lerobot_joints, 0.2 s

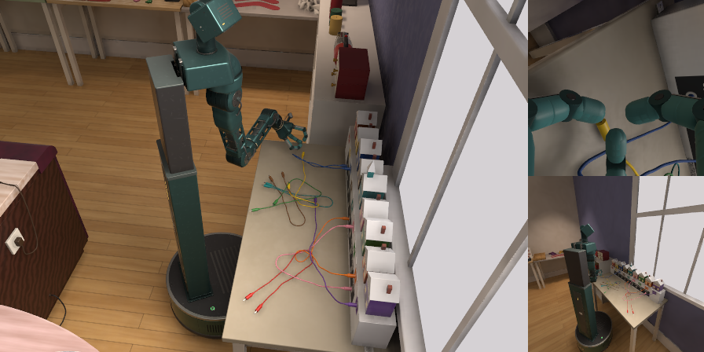R joints -41 8 98 -13 -70 107, 507 189 45, 70 -41 -58, -6 -85 53, 21, tips 0 -19 137, 16 9 136, -16 9 136. Torso joints 644. Base. Camera -238 -1268 1309, 26 69 -67, 94 -34 2
{"j1.pos": -40.8, "j2.pos": 8.0, "j3.pos": 98.4, "j4.pos": -12.6, "j5.pos": -69.9, "j6.pos": 106.5, "grip.pos": 14, "thumb_x.pos": 0.0, "thumb_y.pos": -19.2, "thumb_z.pos": 136.8, "index_x.pos": 15.7, "index_y.pos": 9.1, "index_z.pos": 136.3, "middle_x.pos": -16.2, "middle_y.pos": 9.4, "middle_z.pos": 136.2, "t1.pos": 643.9, "forward.pos": 0.0, "left.pos": 0.0, "turn_left.pos": 0.0}

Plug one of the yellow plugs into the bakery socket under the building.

{"j1.pos": -39.3, "j2.pos": 8.4, "j3.pos": 95.3, "j4.pos": -10.6, "j5.pos": -65.2, "j6.pos": 117.5, "grip.pos": 14, "thumb_x.pos": 0.0, "thumb_y.pos": -19.2, "thumb_z.pos": 136.9, "index_x.pos": 16.0, "index_y.pos": 9.1, "index_z.pos": 136.5, "middle_x.pos": -16.5, "middle_y.pos": 9.3, "middle_z.pos": 136.4, "t1.pos": 643.9, "forward.pos": 0.0, "left.pos": 0.0, "turn_left.pos": 0.0}
